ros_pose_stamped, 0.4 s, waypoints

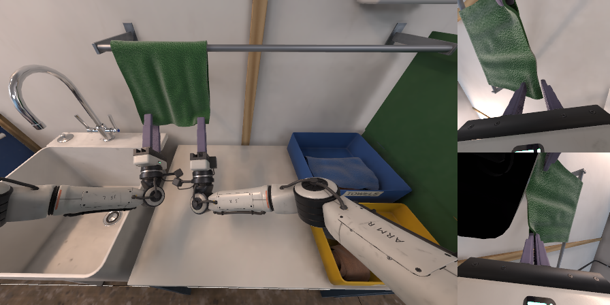R 585 91 1068, 83 6 55, -55 2 83, 3. L 610 270 1055, 86 12 50, 51 -1 -86, 40. Base. Head 0 45. Camera 151 0 1359, 71 0 -71, 0 -100 0
right_pose: {position: {x: 0.5854, y: 0.0913, z: 1.0684}, orientation: {x: 0.314, y: 0.355, z: 0.627, w: 0.618}}
right_gripper: {position: 0.0032}
left_pose: {position: {x: 0.6099, y: 0.2702, z: 1.0552}, orientation: {x: -0.389, y: 0.311, z: -0.596, w: 0.630}}
left_gripper: {position: 0.0402}
base: {forward: 0.0000, left: 0.0000, turn_left: 0.000}
head: {pan: 0.000, tilt: 0.787}

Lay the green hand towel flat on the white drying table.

right_gripper: {position: 0.0036}
left_pose: {position: {x: 0.6099, y: 0.2700, z: 1.0552}, orientation: {x: -0.389, y: 0.311, z: -0.596, w: 0.630}}
left_gripper: {position: 0.0252}
head: {pan: 0.002, tilt: 0.787}
